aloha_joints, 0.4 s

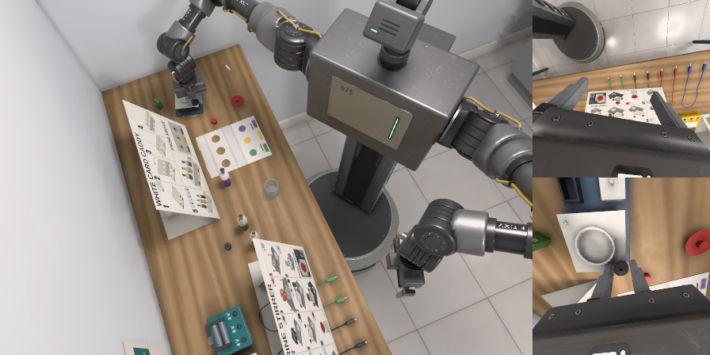R joints 100 112 -128 105 -63 -11 31, 166 -649 68, 0 0 -100, -78 63 0, 30. L joints 132 37 -124 134 -63 19 125, 400 259 327, 0 0 -100, 83 55 0, 110. Torso joints 854. Base. Camera 719 159 1338, -31 -28 -91, -57 82 -6
[2.304, 0.649, -2.163, 2.345, -1.103, 0.333, 2.186, 1.00, 1.746, 1.946, -2.226, 1.827, -1.105, -0.184, 0.535, 0.27, 0.854, 0.000, 0.000, 0.000]

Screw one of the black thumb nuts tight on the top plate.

[2.304, 0.648, -2.163, 2.345, -1.103, 0.333, 2.186, 1.00, 1.722, 1.961, -2.159, 1.849, -1.148, -0.176, 0.517, 0.27, 0.854, 0.000, 0.000, 0.000]
